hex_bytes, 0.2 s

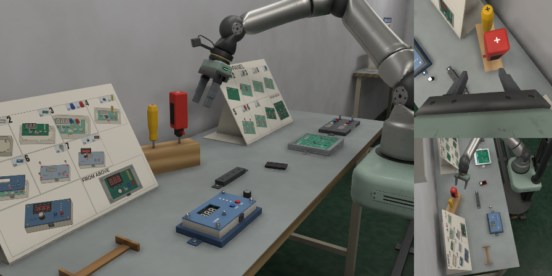R -15 221 1143, -40 90 -18, -41 0 91, 68. Base. Camera 422, 0 28 96, 100 0 0

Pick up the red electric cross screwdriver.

7E19707EC88382B70E61D800800800
